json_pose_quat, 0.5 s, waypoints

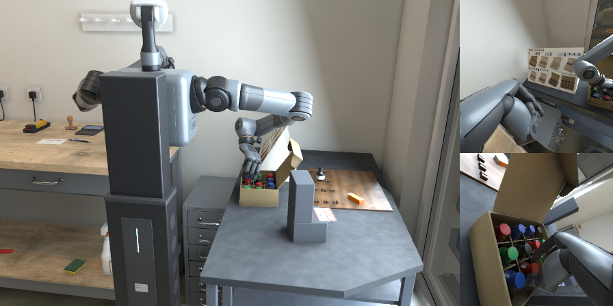R 241 -317 69, -26 22 -94, -78 -62 6, 10, tips 16 27 123, 25 62 125, 6 45 63, -14 43 57. L 420 -18 342, -26 -19 -95, -78 62 9, 0, tips 24 -44 80, 23 -47 124, 6 -44 75, -13 -40 67. Base. Camera -1327 -502 723, 93 16 -33, 17 -99 0
{"right": {"position": [0.241, -0.317, 0.069], "rotation": [0.045, -0.884, 0.434, 0.167], "gripper": 0.010, "thumb": [0.016, 0.027, 0.123], "index": [0.025, 0.062, 0.125], "middle": [0.006, 0.045, 0.063], "ring": [-0.014, 0.043, 0.057]}, "left": {"position": [0.420, -0.018, 0.342], "rotation": [0.160, 0.436, -0.885, 0.027], "gripper": 0.000, "thumb": [0.024, -0.044, 0.080], "index": [0.023, -0.047, 0.124], "middle": [0.006, -0.044, 0.075], "ring": [-0.013, -0.040, 0.067]}, "base": [0.000, 0.000, 0.000]}

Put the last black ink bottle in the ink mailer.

{"right": {"position": [0.247, -0.327, 0.122], "rotation": [0.041, -0.884, 0.435, 0.168], "gripper": 0.022, "thumb": [0.017, 0.020, 0.123], "index": [0.026, 0.072, 0.125], "middle": [0.006, 0.045, 0.068], "ring": [-0.014, 0.041, 0.061]}, "left": {"rotation": [0.165, 0.438, -0.883, 0.027], "index": [0.023, -0.048, 0.124]}}
